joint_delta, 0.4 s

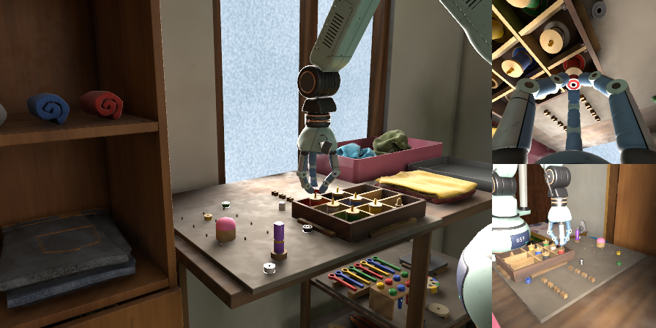R joints 15 25 116 3 31 -27, 411 -116 92, 1 -1 -100, 99 16 1, 15, tips 0 -16 147, 13 8 147, -13 7 147. Torso joints 278. Base. Camera 1 731 366, 57 -79 -23, -81 -59 -2

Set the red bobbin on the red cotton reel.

R499516501502482498485t500509496i490492494m511492494
